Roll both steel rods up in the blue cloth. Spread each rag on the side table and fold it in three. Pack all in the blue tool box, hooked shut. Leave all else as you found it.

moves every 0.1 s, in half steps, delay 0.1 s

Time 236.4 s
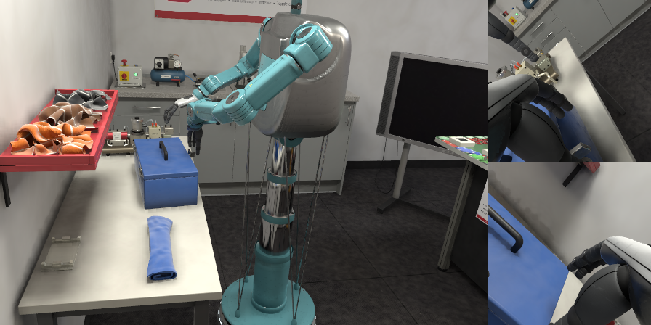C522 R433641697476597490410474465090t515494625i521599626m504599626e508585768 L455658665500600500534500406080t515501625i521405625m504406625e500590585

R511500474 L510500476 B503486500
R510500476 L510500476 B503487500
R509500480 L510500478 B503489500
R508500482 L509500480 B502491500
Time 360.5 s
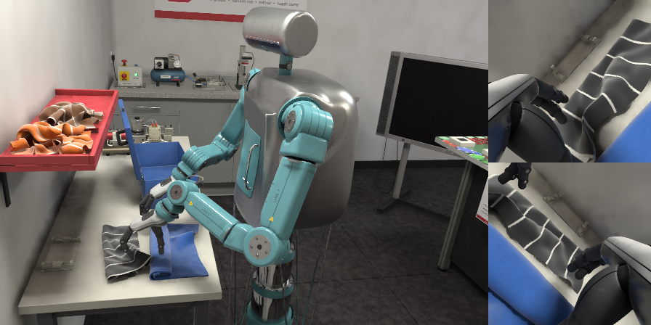C522 R440679555495600498404495472087t515496624i521598626m504597625e488642633 L437679507495600499600505509085t515504625i522389622m504418625e521644465

hold
Li500494497
hold
Li500498499
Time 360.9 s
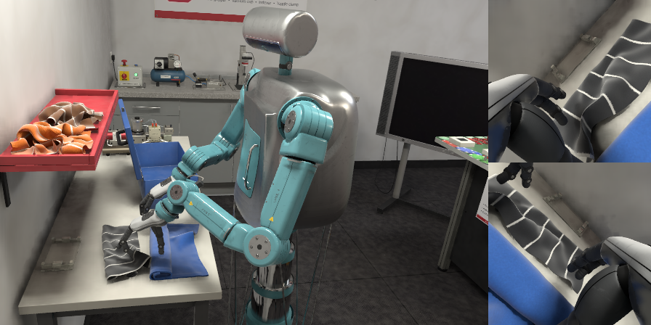C522 R440679555495600498404495472087t515496624i521598626m504597625e488642633 L437679507495600499600505509088t515504625i523382619m504420625e521644465

hold
hold
R507496503t500506500i500496500m500495500 L511494500t500495500i498519508m500505500
R517494505501502498500t500512500i500490500m500489500 L523488502501498498500t500490500i498525508m500510500
R529492508t500512500i500489500m500488500 L540484504501496498500t500489500i499522506m500505500
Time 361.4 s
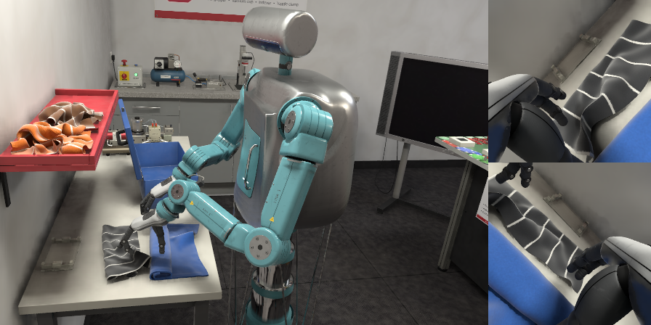C522 R441678556495600498404495472081t515499624i521595626m504595625e488642633 L438679507495600500600505509081t515501625i522389622m504422625e522644465

R535490509503504497500t500512500i500490500m500488500 L550484505499496497500t500490499i500514501m500505500
R540492513503506497500t500512500i500490500m500488500 L561486505500494496500t500490500i500511500
R542496514502506496500t500511500i500489500m500488500 L565490507502494496500t500489500i500512500
R541500516502504496500t500510500i500489500m500493500 L567498508501494498500t500489500i500512500
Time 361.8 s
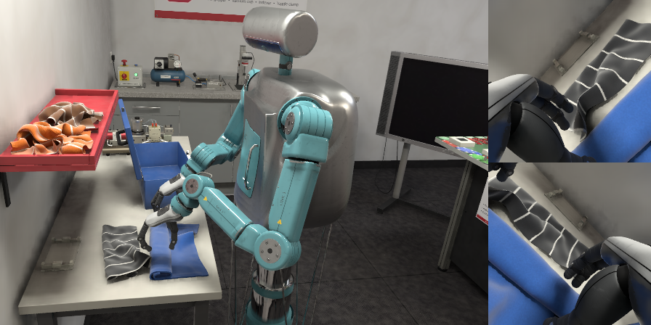C522 R449676558497600499403497475051t515514624i521582626m504579626e491643634 L449675508498600500599502513053t515488624i521411625m504428625e528645465

R539506515502504496500t500503500i500495500m500495500e519500513 L567506508499494497500t500491500i500512500
R539514515501506498500t500502500i500494500m500497500e521500516 L567516508t500497500i500512500
R536520513501506498500t500503500m500497500 L564522509499496497500t500497500i500505500e549498493
R532522512501504498500t500505499i500494499m500498499 L556526507501496498500i500505500e542498494
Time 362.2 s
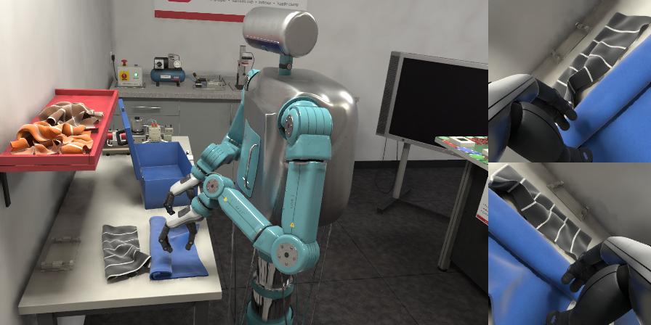C522 R457678561499600500402499479038t515520624i521573626m504572625e496643637 L463677510499600500599501516037t515479624i521426626m504429625e538646464

R524520510t500501500i500499500m500499500 L545524507501496498500t500495499i500503499m500502500e537498496
R516516509500502500500t500501500 L531520505t500499500i500502500m500500501
R511510505 L520514504t500495500i500503500m500502500
R505506502i500501500 L510510502t500501500i500500501m500499500
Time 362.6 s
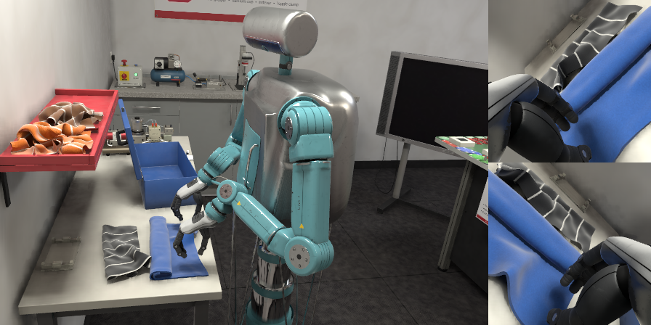C522 R462682563500600500402500481033t515522624i521570626m504571625e500643640 L472682511500600500598500518032t515476624i521429625m504430626e546646463

hold
Li500499500
hold
hold
R500506500 L501506498
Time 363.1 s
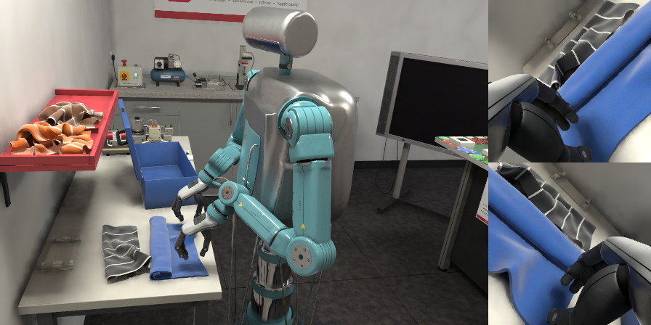C522 R462683564500600500402500480033t515523624i521571626m504571625e501643640 L473683511500600500598500518033t515477624i521429626m504429625e548646463

R502514501 L502512495500498500500
R504522502501500498500 L501522492
R504528502 L501528492
R504528502 L504528491
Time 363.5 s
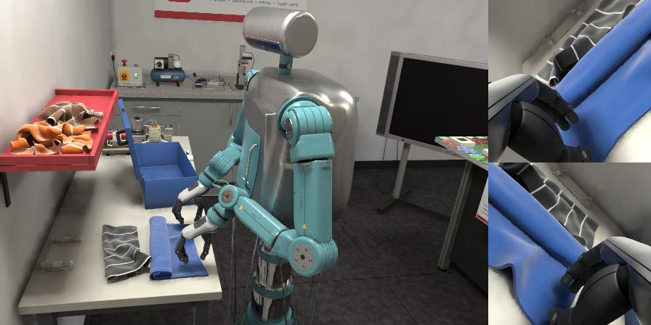C522 R462686564500600501402500480033t515523624i521571626m504571625e502643640 L473686510500600500598500519033t515477624i521429626m504429625e549645462

R504524502500502500500 L504524491501500498500
R502518501 L502518495
R502512501 L502512496
hold
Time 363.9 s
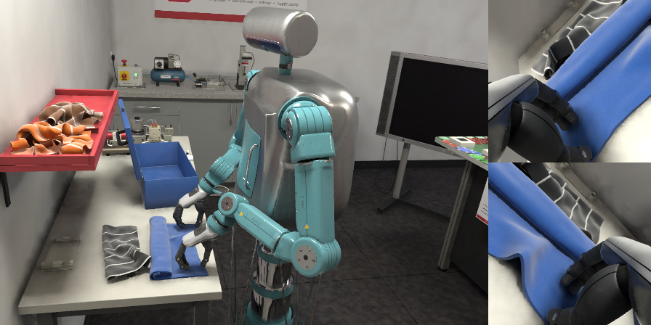C522 R463691564500600501402500481033t515523624i521571626m504571625e503643641 L474691508501600500598499519033t515477624i521429625m504429625e550645461

hold
L500500500
hold
R500502500
R500504500 L500502500
R500506500 L500504500
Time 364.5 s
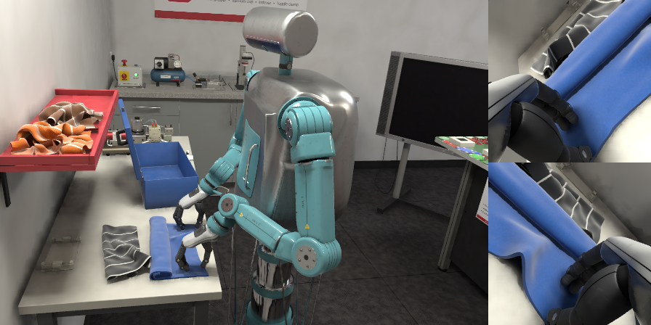C522 R463691564500600501402500481033t515523624i521571626m504571625e504643641 L474691508501600500598499519033t515477624i521429625m504429625e550645461

R500508500
R500508500 L500502500
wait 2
Rt500505500i500495500m500495500 L498502499t500496500i500505500m500505500
R498506499 L496502498
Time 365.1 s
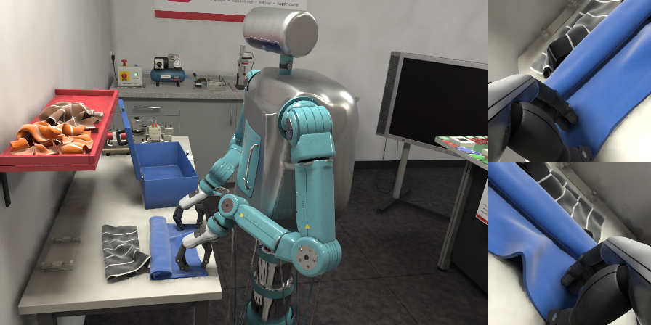C522 R463692564500600500402500481033t515523624i521570625m504570625e504643641 L474691508500600500598500519033t515477624i521429625m504429625e550645461

R496506500i500494500 L494504499i500505500m500505500
R496506500t500504500i500494500m500495500 L494504499t500497500i500506500m500505500
R496506500t500504500i500494500m500496500 Lt500497500i500505500m500505500
R496508500t500504500i500494500m500496500 L496504498t500497500i500505500m500504500
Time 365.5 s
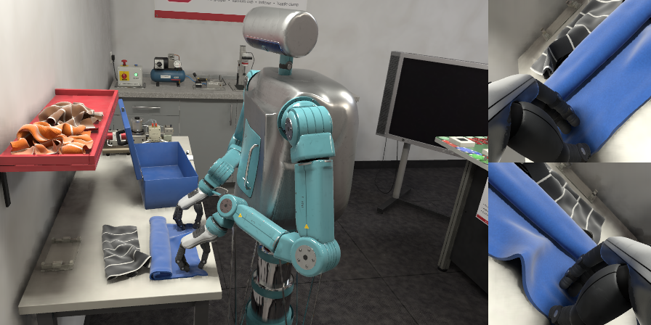C522 R462692564500600500402500481023t515527624i521565626m504565625e503643640 L473691508500600500598500519023t515473624i521435625m504435625e550645461

R496506500t500505500i500494500m500496500 L495504498t500496500i500506500m500505500
R496506500i500494500m500496501 L494504499t500496500i500506500m500504500
R496508500t500505500i500493499m500496500 L494504499t500496500i500506499m500504500
R496506500t500505500i500493499m500495500 L495504498t500496500i500507499m500504500
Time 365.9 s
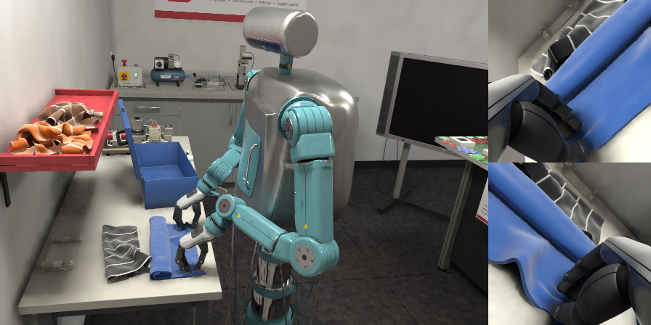C522 R461691564500600500402500481013t515531624i521558626m504560625e503644640 L472691508500600500598500519014t515470624i521441626m504441625e549645461

R496506500t500505500i500493500m500495500 L496504498t500496500m500504500
Rt500506500m500495500 Lt500496500i500505500m500504500
Rt500507500i500494499m500495500 Lt500495500i500505500m500504500
R502508501t500502499i500494498m500495500 Lt500494500i500506499m500504500
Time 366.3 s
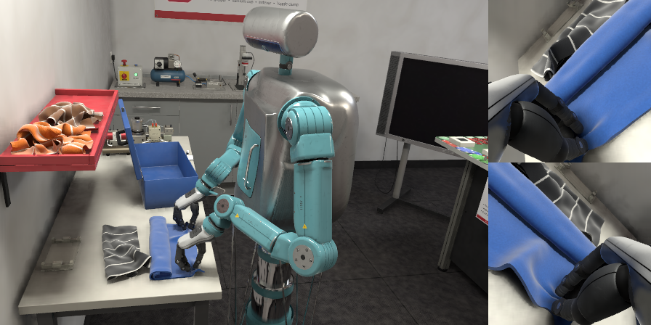C522 R460691563500600500402500481004t515534625i521552626m504554625e502644640 L471691508500600500598500519006t515467625i521446626m504445625e548645461

Rm500494500 Lt500493499i500507498m500505500
Rt500506498i500497499m500498499 Lt500497499i500504499m500505500
Rt500512497i499495498 Li500502499m500505500
Rt501516496i499493497m500499498 Lt501492498i499504499m500501499
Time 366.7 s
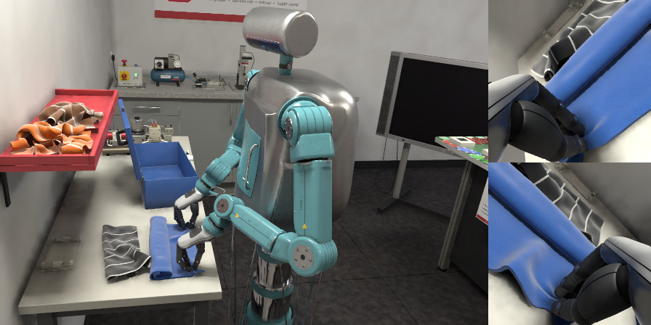C522 R460691563500600500402500481002t515533625i522550626m504550626e502644640 L471691508500600500598500519002t515466625i521449626m504449626e548645461

Rt501516496i499492497m500497498 Lt501487497i499506498m500501498
R501506503t501517495i499489496m500496498 L503504499t501482495i499508497m500503497
R499498502t502523492i498485494m500494497 L501496498498500499500t502477492i499513494m500506497
R497488501t502524491 L499488497t502477492i498514494
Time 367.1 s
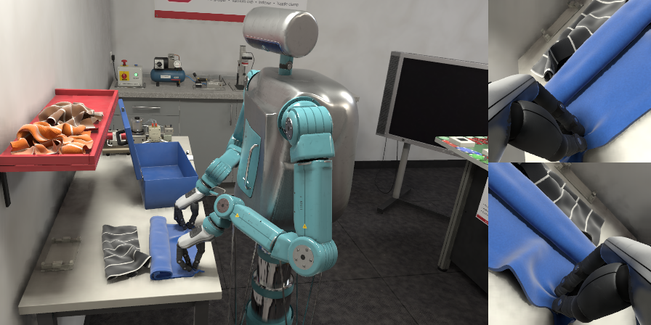C522 R460691563500600500402500481000t516537625i522552626m504551625e502644640 L471691508500600500598500519000t515464625i521450625m504449625e548645462

R495476502498500499500i498484493m501494497 L495476498t502479492i498511495m501508496
R490466502 L490466498
R481460503 L482460496499500502500i502513495
R475462502 L476462494
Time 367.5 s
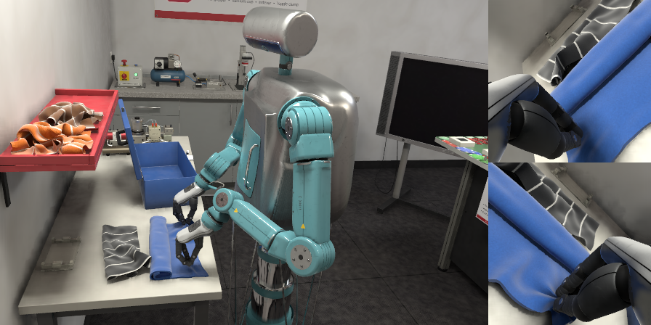C522 R459686564501600500402501481000t515538625i520552626m504551625e501643640 L469686507500600500598500519000t511457623i517452625m505452624e547645461

R473468501 L477468492
R476474500 L479474493i502510495m500505497
R482482501 L483482495
R487490501 L486488496
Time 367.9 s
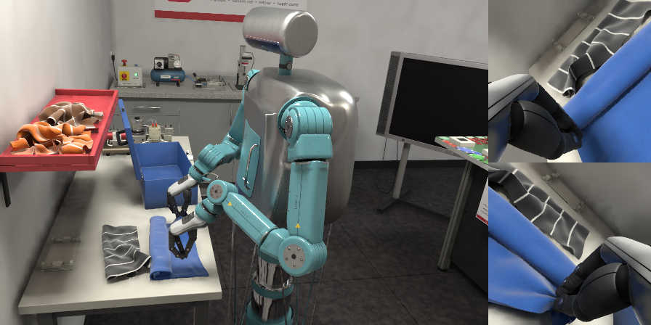C522 R454679564501600500402501481000t515538625i520552626m505551625e497642639 L465679506500600499598500519000t511459624i517453624m504451625e542645461

hold
R498498499
hold
hold
L505504502
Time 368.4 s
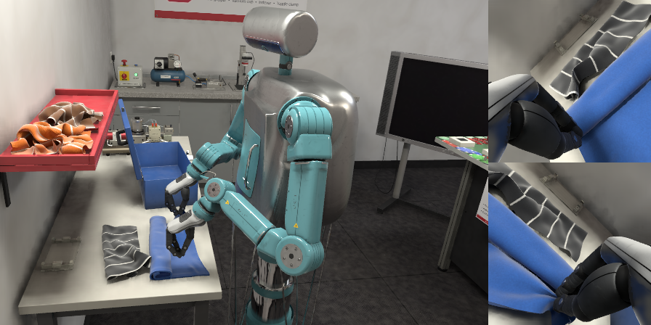C522 R452678564501600500402501481000t515538625i520552626m505551625e496642639 L464678505500600499598500519000t511458623i517452624m504451625e541645462

L511508505t505488495i502507497m500500498
L519512506501500503500t504506500i503492501m500488501
L523518508t504523502i502473502m499478501
L522522505500500504500t503527502m499477501
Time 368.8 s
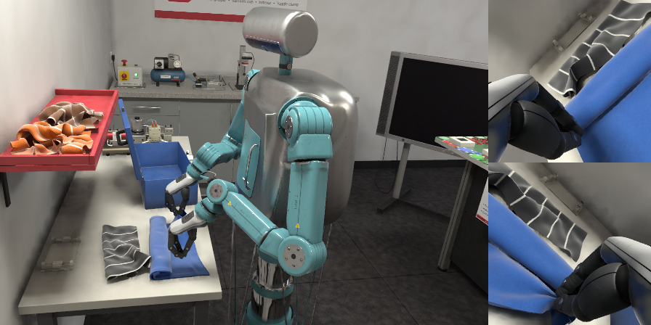C522 R452678564501600500402501481000t515538625i520552626m505551625e496642639 L466680506499600500598501519000t512457623i519450625m504448624e543645462

L520526504i501482500m500485500
L517530505499500502500i501490499m501490500e518496495
L512532503i501495499m501494500
L508530501
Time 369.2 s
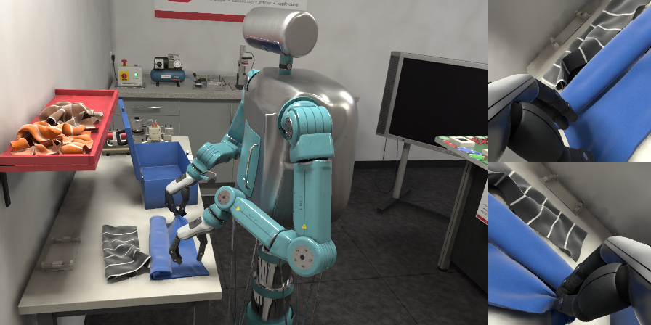C522 R452678564501600500402501481000t515538625i520552626m505551625e496642639 L469684507497600500598503519041t515482625i520426626m503426625e548645461

L505526502
L502518501
L500512500
hold
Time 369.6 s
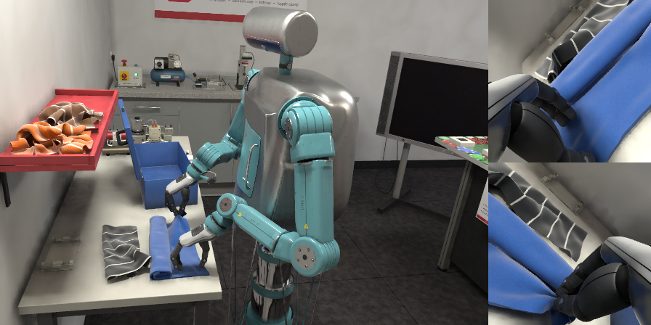C522 R452678564501600500402501481000t515538625i520552626m505551625e496642639 L471690508497600499598503519048t515484625i521422625m504421625e550645461

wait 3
L500502500
hold
Lt501501499
L500502500
L500504500
hold
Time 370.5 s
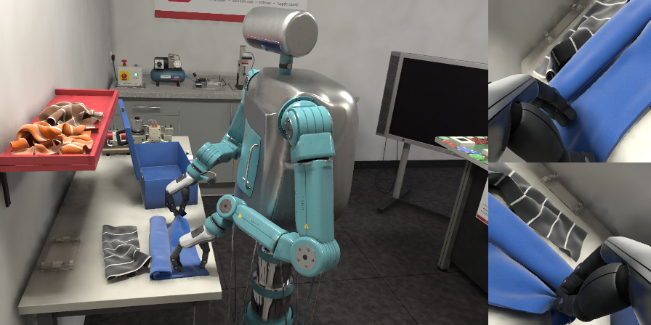C522 R452678564501600500402501481000t515538625i520552626m505551625e496642639 L471691508497600499598503519048t515485624i521422625m504421625e550645461

hold
Lt501497501i500503500m500503500
L498502499t500495501i500505500m500505500
L496502498m500505500
L496502498t500495500i500505500m500505500
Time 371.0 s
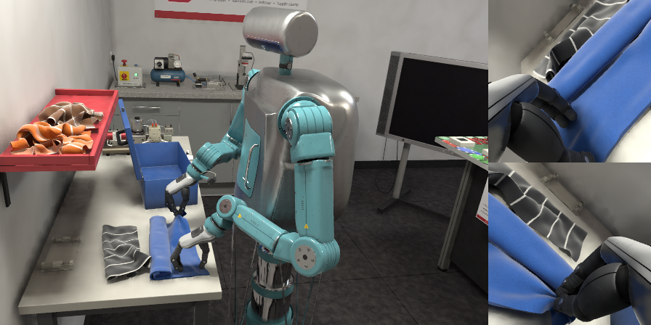C522 R452678564501600500402501481000t515538625i520552626m505551625e496642639 L471691508497600499598503519043t515483624i521425625m504425625e550645461

L495502498t500495500i500505500m500505500
Lm500505500
L494504499t500496500i500505500m500505500
L494502499t500495500i500505500m500505500
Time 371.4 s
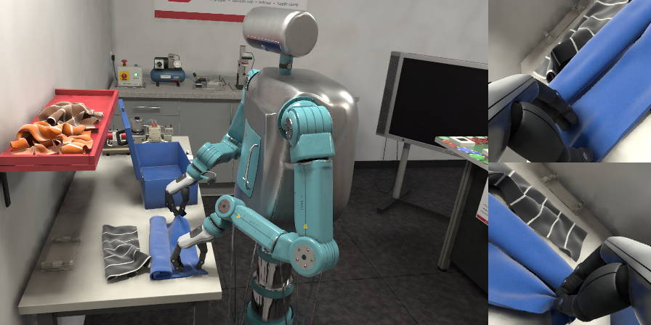C522 R452678564501600500402501481000t515538625i520552626m505551625e496642639 L470691507497600499598503519034t515479625i521430625m504430625e549645461

L495502498i500505500m500505500
L496504498t501495500i500505500m500505500
L496504498t500495500i500505500m500505500
L496502498t500494500i500505500m500505500
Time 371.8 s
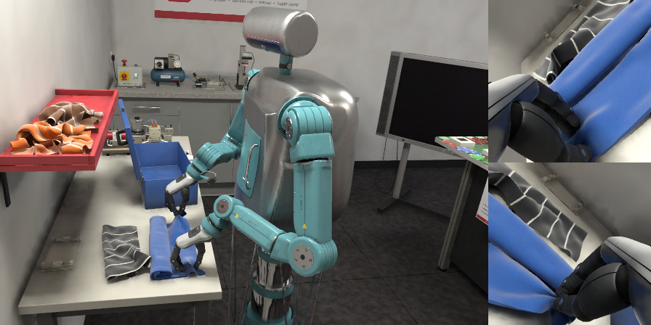C522 R452678564501600500402501481000t515538625i520552626m505551625e496642639 L469691507497600499598503519024t515475625i521436625m504436626e548645462

L496504498t500494500i500505500m500506500
L496504498t500494500i500506500m500506500
Lt500494500i500506500m500506500
Lt501494500i500506500m500506500
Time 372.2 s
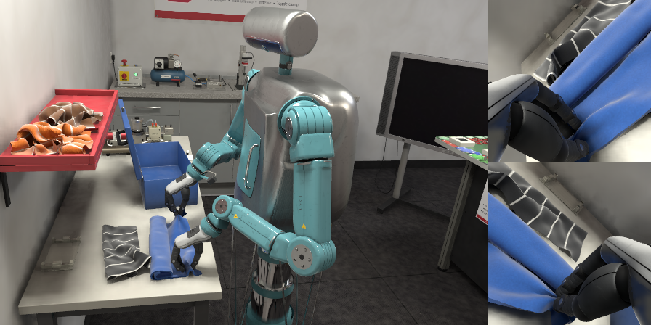C522 R452678564501600500402501481000t515538625i520552626m505551625e496642639 L468691507497600499598503519012t515469625i521441626m504442626e548645462

Lt501494499i500507499m500506499
Lt500494499i500508499m500506499
Lt500494500i500508499m500506500
Lt500499499i500508498m500506499
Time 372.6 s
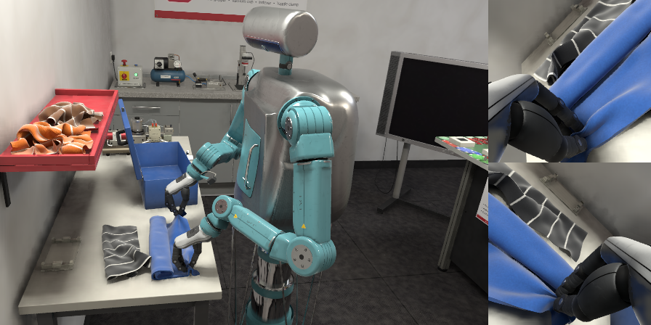C522 R452678564501600500402501481000t515538625i520552626m505551625e496642639 L468691507497600499598503519003t515465625i522446627m504447626e548645462

Lt501495498i499506498m500503498
L503504499t501488497i499508497m500505497
L503496499t502481495i498511496m501506497
L503486499t503475491i498515493m501508496
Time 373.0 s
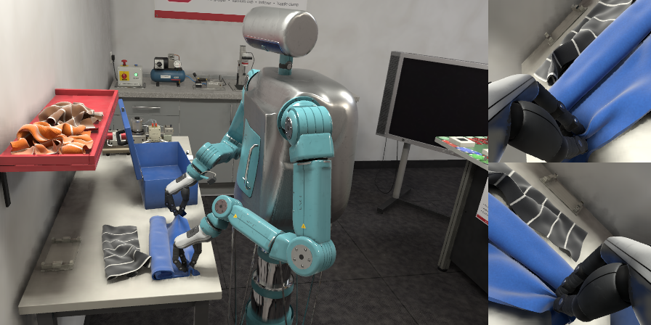C522 R452678564501600500402501481000t515538625i520552626m505551625e496642639 L468691507497600499598503519002t515466625i521450626m504449626e548645462

L496474498501502498500t503474491i498516493m501509496
L489464495502502496500
L483464495t502476491
L481468494499500497500
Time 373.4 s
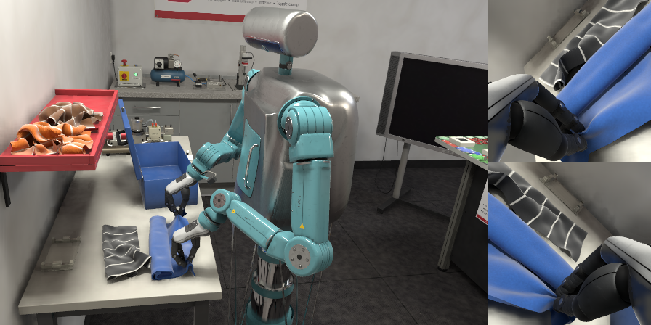C522 R452678564501600500402501481000t515538625i520552626m505551625e496642639 L467685506499600500598501518000t515464625i521448626m504450626e546645461

L483474495499500497500
L485482495501500498500
L490490498
hold
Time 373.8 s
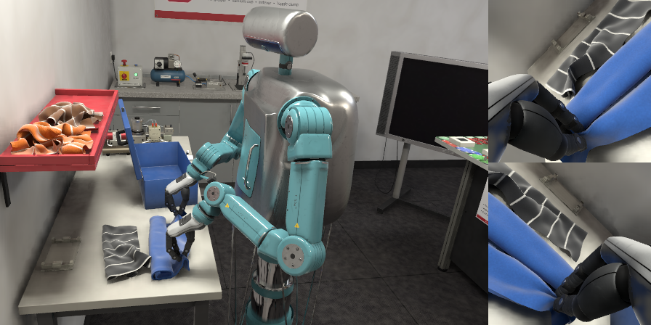C522 R452678564501600500402501481000t515538625i520552626m505551625e496642639 L463681505500600500598500518000t515464625i521448626m504450626e542645461

hold
hold
hold
hold
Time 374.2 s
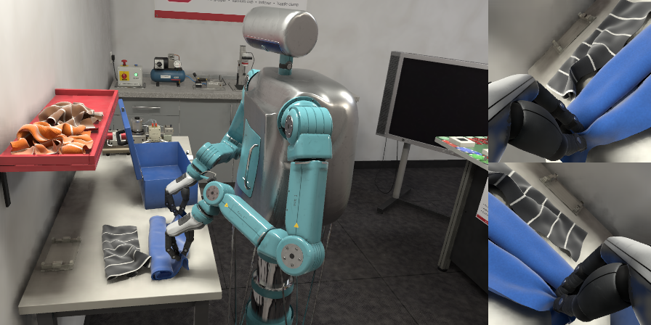C522 R452678564501600500402501481000t515538625i520552626m505551625e496642639 L463680505500600500598500518000t515464625i521448626m504450626e541645461

hold
hold
hold
R494496499 L496498500
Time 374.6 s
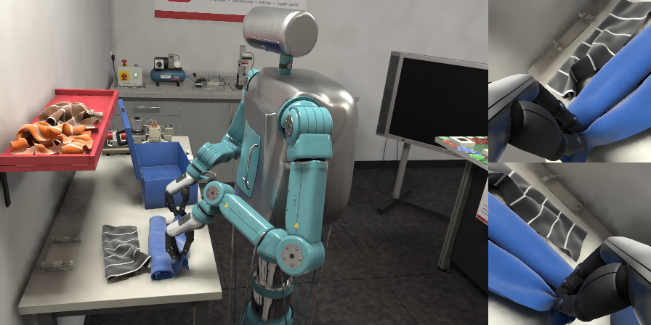C522 R452678564501600500402501481000t515538625i520552626m505551625e496642639 L463680505500600500598500518000t515464625i521448626m504450626e541645461

R486494498 L490494498
R477492498 L485492495
R473492497502500501500 L481490494
R469494497501500503500e476494494 L476492494500498500500
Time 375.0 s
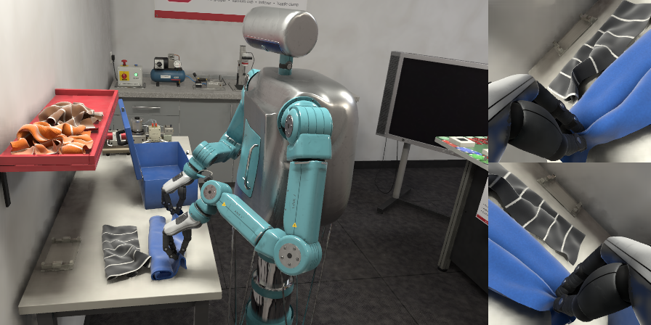C522 R449677564501600500402501481000t515538625i520552626m505551625e494642638 L461679505500600500598500518000t515464625i521448626m504450626e540645461

R467496496 L474494495
R467502496498498504500 L474498495499500502500
R467506494498498505500 L476502496499500506500
R469512497499500506500 L476510494499500508500
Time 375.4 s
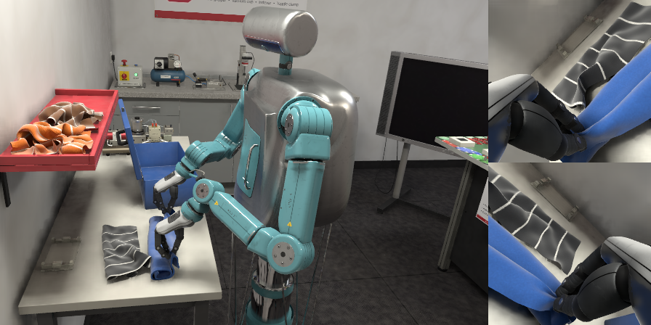C522 R442677563498600500402498481000t515538625i520552626m505551625e490641637 L455678504499600500598501519000t515464625i521448626m504450626e535645462

R471518496499500506500 L476512494499500506500
R476520496499500506500 L480514496499500506500
R481520498498500505500 L484514497
R487514499498500504500 L490512498498500504500
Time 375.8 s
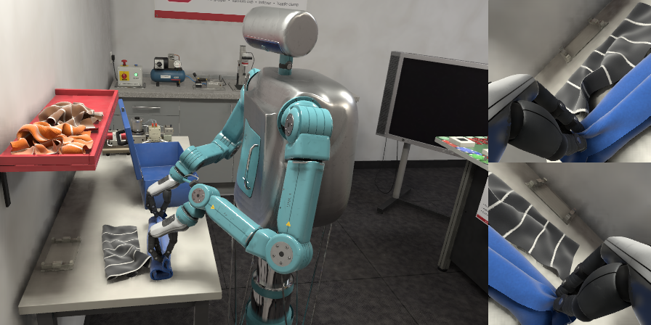C522 R436681562494600499402494481000t515538625i520552626m505551625e489641636 L451681503494600499598506519000t515464625i521448626m504450626e534645462

R491510500 L492508499
R494506499499500502500
hold
hold
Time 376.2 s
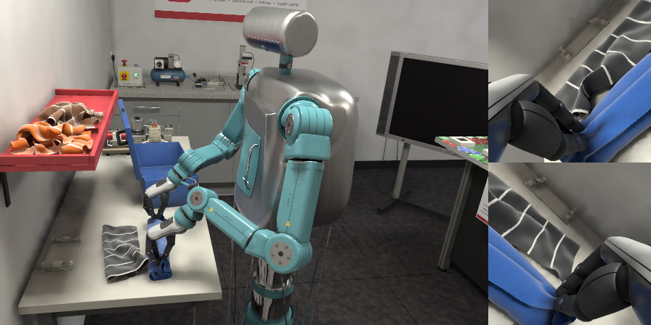C522 R434683562493600499402493481000t515538625i520552626m505551625e489641636 L449682502493600498598507519000t515464625i521448626m504450626e534645463

hold
R498500499i500484494 L496500498t503477491i498517493m501508495
R495500498t502512495i501493497m500502499 L493500497t502487495i499507497m500500497
R490498498t500495499i501509500m499512500 L488500497t500503498i499491500m500489498e489496495
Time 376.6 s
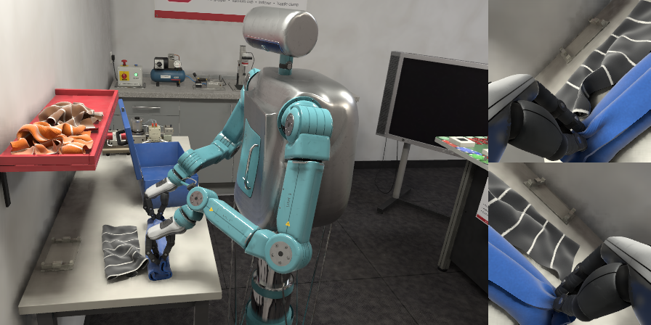C522 R434683562493600499402493481000t516540624i522550626m505551625e489641636 L449682502493600499598507519000t516464625i525449626m504450626e534645463

R486498496t500480501i501521501m499524503 L486500498t498513499i497483500m500483500e487496494
R486496496t500479502i501520501m500518501 L488496497501502503500t500516500i499481500m500480500
R491492496499498502500i499514500m500511500 L492492499t500514501i499484499
R497488497500496504500t500494500 L496490500500504504500t500506500i499493499m500493500
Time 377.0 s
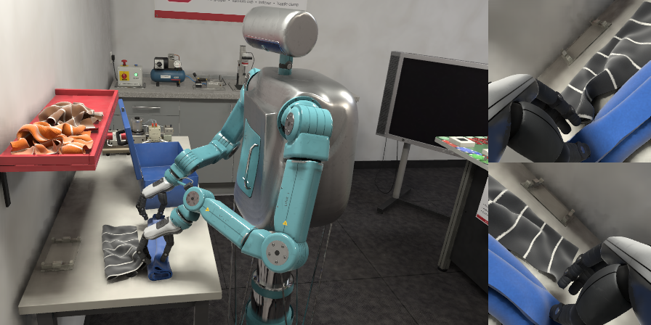C522 R431682561493600499402493481029t515526625i523568626m504570626e488641635 L446682502492600499598508518029t515476624i522432626m504432625e532645462

R502486496500496504500 L498486504498506505500t500501500
R504484495498496505500 L502484505498506505500m500500501
R506482496498494505500 L504482506500504504500t500499500
R508484497500494504500 L503482508500504504500m500501500
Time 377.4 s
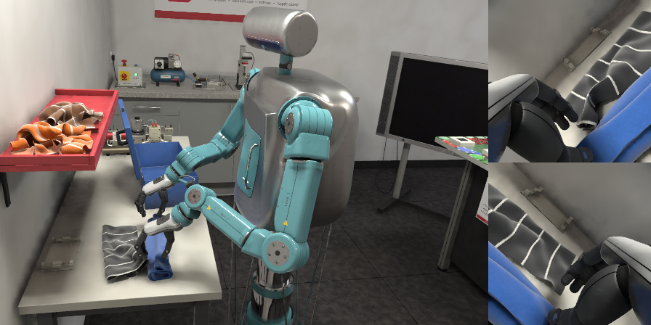C522 R432679560489599497403489478035t515522624i521572626m504572626e487641635 L446679502489599498598511515036t515479624i521428625m504427625e532644461

R508484497500496504500 L503484508498504504500
R505488498 L502488505498504504500
R505492498499498502500 L500492504
hold
